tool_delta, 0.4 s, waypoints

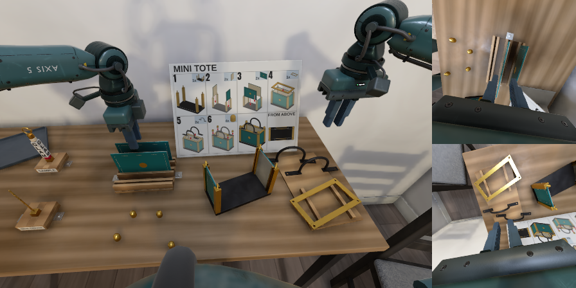R 282 301 400, 1 100 0, -99 1 -11, 17. L -214 368 403, 0 100 0, -5 0 100, 26. Base. Head -9 43. Camera 523, 0 69 73, 100 0 0

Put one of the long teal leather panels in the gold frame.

R500500500500500500500 L500499562500500499500 B500500500 E500500
